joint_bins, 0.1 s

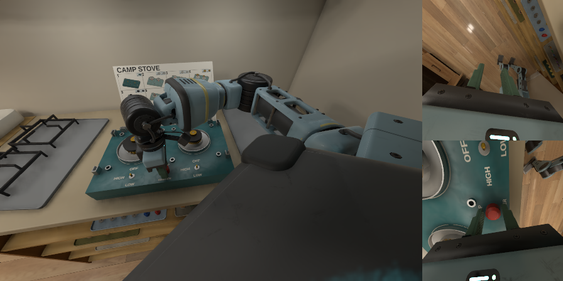R joints 108 36 -84 114 -93 94 -161, 434 -132 82, 0 0 -100, -85 52 0, 39. L joints 125 71 -77 125 -72 107 -124, 367 328 220, 0 0 -100, -2 -100 0, 38. Torso joints 439. Base. Head -46 46. Camera 152 -58 472, 48 -50 -72, -72 -70 0

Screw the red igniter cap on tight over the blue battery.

128 128 128 128 128 128 128 42 128 128 128 128 128 128 128 88 128 128 128 128 128 128
